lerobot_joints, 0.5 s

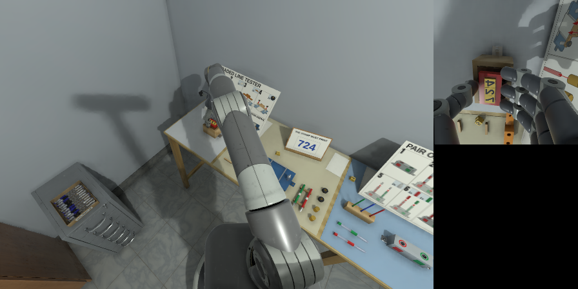R joints -17 69 -17 45 -6 83 19, 789 146 87, -3 1 -100, 78 -62 -3, 37, tips 0 -59 175, 30 1 171, 0 1 171, -30 1 171. Torso joints 786. Base. Camera 15 155 846, 61 -2 -79, -3 -100 0
{"j1.pos": -17.4, "j2.pos": 68.7, "j3.pos": -17.1, "j4.pos": 44.9, "j5.pos": -5.7, "j6.pos": 82.8, "j7.pos": 18.9, "grip.pos": 25, "thumb_x.pos": 0.0, "thumb_y.pos": -59.4, "thumb_z.pos": 175.5, "index_x.pos": 30.3, "index_y.pos": 0.5, "index_z.pos": 171.4, "middle_x.pos": 0.0, "middle_y.pos": 1.3, "middle_z.pos": 171.2, "ring_x.pos": -30.3, "ring_y.pos": 0.5, "ring_z.pos": 171.2, "t1.pos": 786.0, "forward.pos": 0.0, "left.pos": 0.0, "turn_left.pos": 0.0}

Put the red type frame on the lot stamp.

{"j1.pos": -17.4, "j2.pos": 68.8, "j3.pos": -17.0, "j4.pos": 44.8, "j5.pos": -5.7, "j6.pos": 82.9, "j7.pos": 18.9, "grip.pos": 29, "thumb_x.pos": 0.0, "thumb_y.pos": -66.4, "thumb_z.pos": 175.5, "index_x.pos": 30.3, "index_y.pos": 0.8, "index_z.pos": 171.8, "middle_x.pos": 0.0, "middle_y.pos": 1.3, "middle_z.pos": 170.3, "ring_x.pos": -30.3, "ring_y.pos": 0.8, "ring_z.pos": 171.5, "t1.pos": 786.0, "forward.pos": 0.1, "left.pos": 0.0, "turn_left.pos": 0.0}
